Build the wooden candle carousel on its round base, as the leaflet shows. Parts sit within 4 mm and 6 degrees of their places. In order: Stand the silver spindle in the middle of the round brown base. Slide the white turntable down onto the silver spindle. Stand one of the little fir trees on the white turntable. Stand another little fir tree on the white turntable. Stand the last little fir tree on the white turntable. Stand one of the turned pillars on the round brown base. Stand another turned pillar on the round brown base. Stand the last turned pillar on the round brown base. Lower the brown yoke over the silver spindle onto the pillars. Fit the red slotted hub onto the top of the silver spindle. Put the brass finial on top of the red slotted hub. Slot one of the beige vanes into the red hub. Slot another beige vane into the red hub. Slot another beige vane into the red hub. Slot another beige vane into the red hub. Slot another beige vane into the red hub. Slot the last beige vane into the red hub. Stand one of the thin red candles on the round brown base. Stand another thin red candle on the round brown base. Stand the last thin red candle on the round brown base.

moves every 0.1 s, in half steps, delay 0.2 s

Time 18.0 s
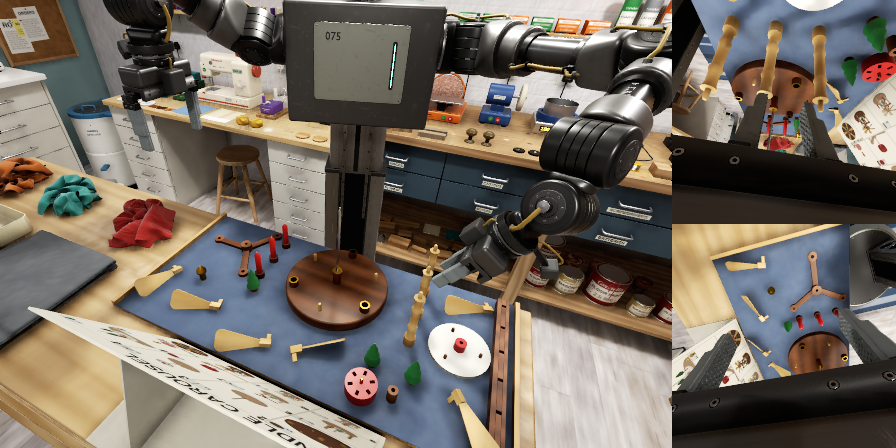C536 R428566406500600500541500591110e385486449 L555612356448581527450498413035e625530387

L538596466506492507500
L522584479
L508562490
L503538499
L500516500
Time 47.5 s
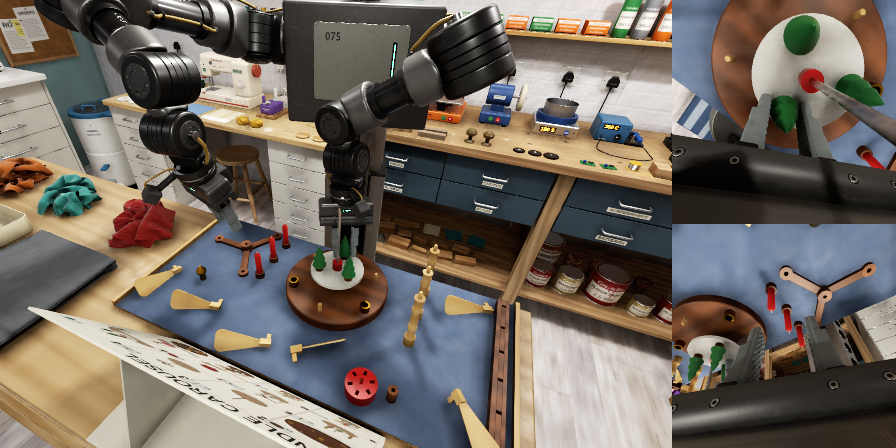C536 R451606393520596522426500567043e399510417 L511628395502598479400500491031e551524384

hold
L500500500
L500482500
L500458500
L500436500
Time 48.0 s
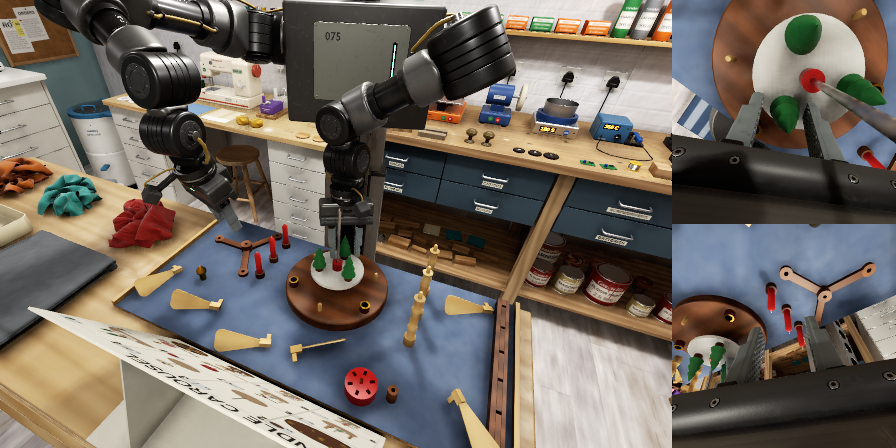C536 R451606393520596522426500567043e399510417 L511627395502598479400500491044e552523384

L502422501
L517420511
L539430525502498501500
L574448514506490502500
L605468487511480505492e623460486
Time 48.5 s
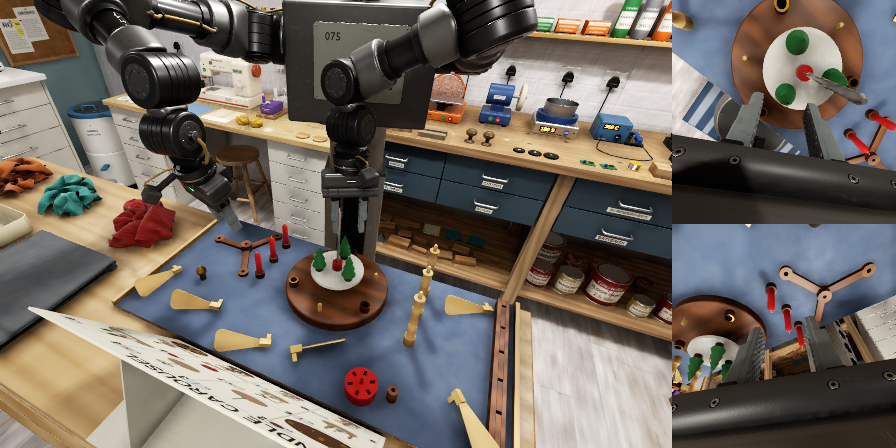C536 R451606393520596522426500567043e399510417 L515608397501598479400499490044e558508386

L623488465516470504500
L625502450519462506500
L617512449522460505500
L605516451518464503500
L581520462513474501500
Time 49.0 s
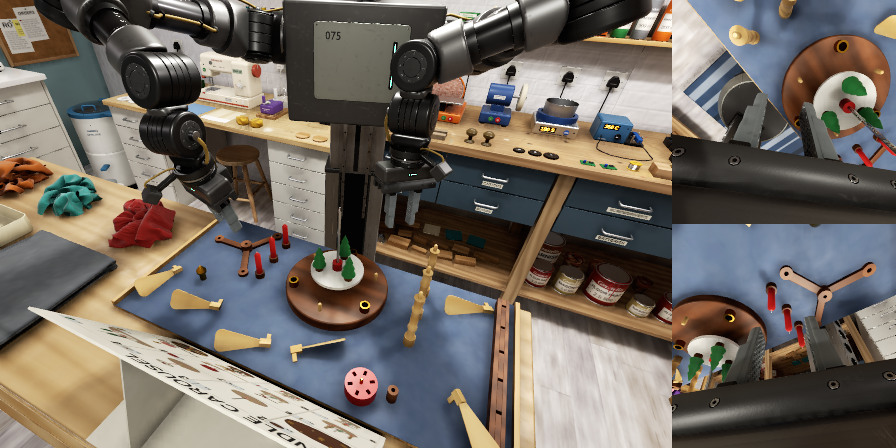C536 R452606392520596522426500567043e399510417 L544604389500600493407498464036e595506383

L553524477508484501500
L526518489
hold
hold
hold
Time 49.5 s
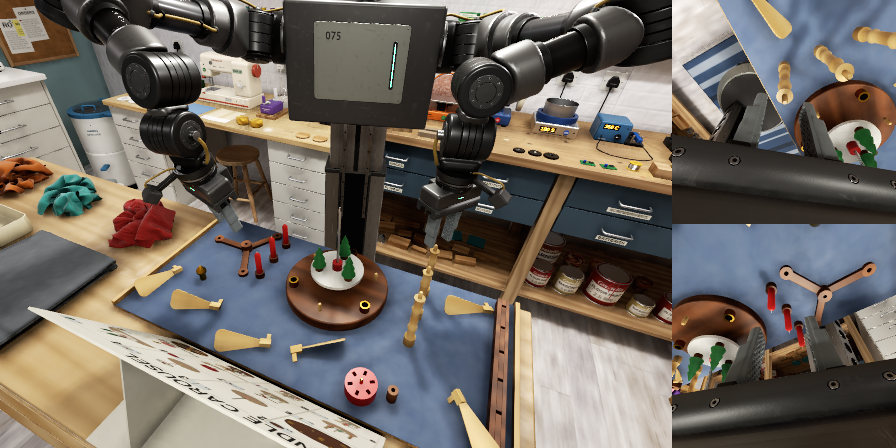C536 R451606393520596522426500567043e399510417 L557608383499600500413500452036e611511385

hold
hold
L500522500e492500499
L500542500
L498560499
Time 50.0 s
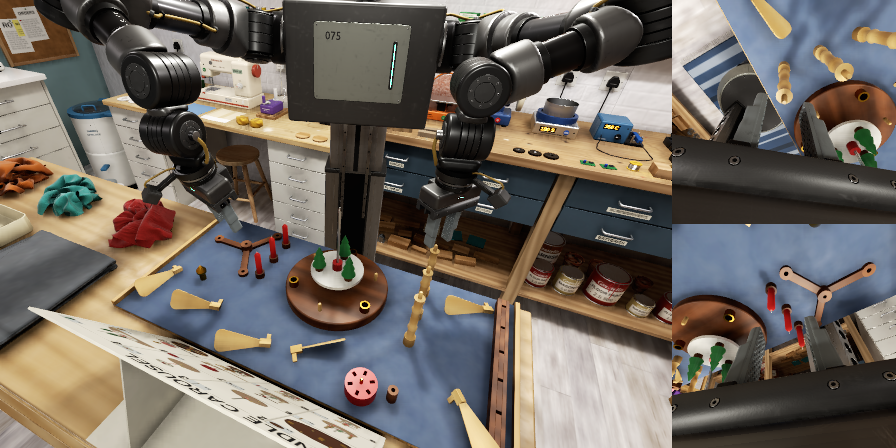C536 R451606393520596521426500567043e399510417 L557609383500600500412500452036e610512384

L501570498
L500564500
L500548500
L500526500499500497500
hold
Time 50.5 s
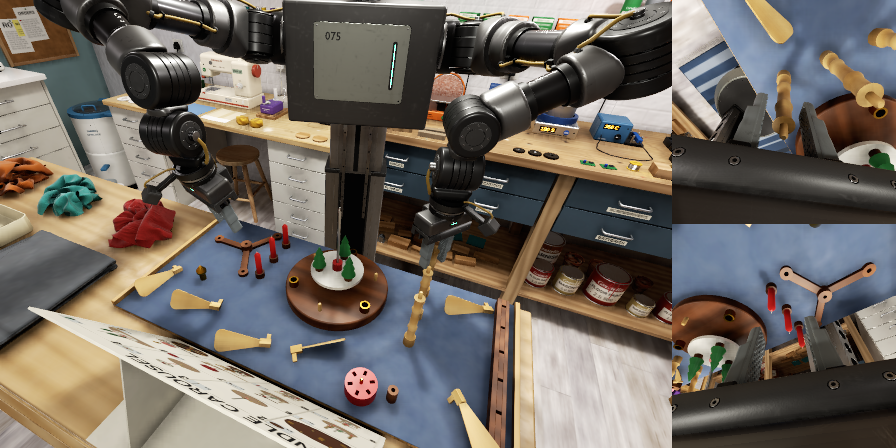C536 R451606392520596522426500567043e399510417 L557624383500600500412500452036e608523381

L499502502500500500500
L500502500500500500474
hold
hold
hold
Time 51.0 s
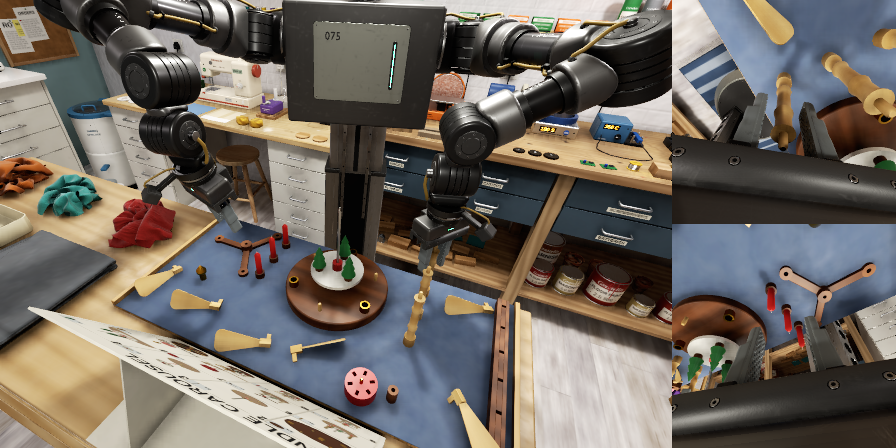C536 R451606393520596522426500567043e399510417 L557625383501600500412501452029e607524381

hold
hold
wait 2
L500484500
L497466501
L481452505500506500500
